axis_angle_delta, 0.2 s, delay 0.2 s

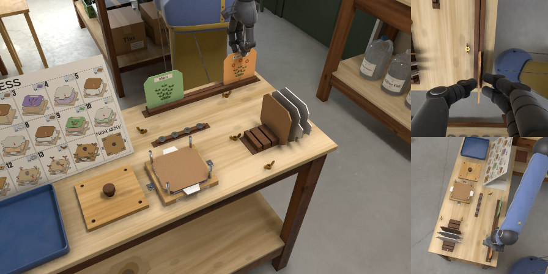R 550 29 1010, -1 -1 -100, -97 -25 1, 9, tips 0 -16 176, 15 15 178, -15 16 178. Base. Camera 1572 -300 1626, -70 14 -70, 20 98 0

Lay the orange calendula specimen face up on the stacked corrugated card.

position: 0.1 0.0 -1.2; rotation: 0.60 -0.77 -0.22 0.1; gripper: 1.0; thumb: 0.0 -0.1 0.0; index: 0.0 0.0 0.0; middle: 0.0 0.0 0.0
base: 0.0 0.0 0.0
